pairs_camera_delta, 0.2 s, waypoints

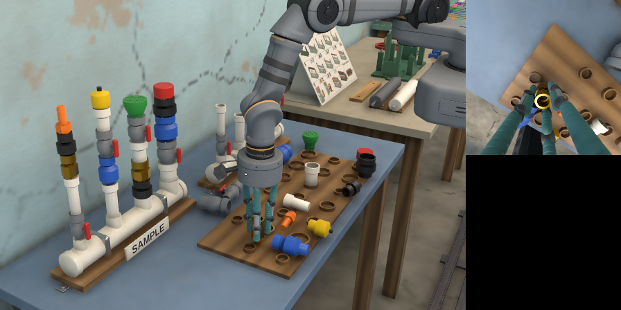R 59 175 1242, 0 90 43, -77 -28 58, 31. Base. Camera 1504, 0 -90 -43

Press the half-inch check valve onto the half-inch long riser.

position x=+0 y=-40 z=-19 rotation rx=+0.2 ry=+0.0 rz=-0.6 grip=-30 | base forward=+0 left=-1 turn_left=+0.0
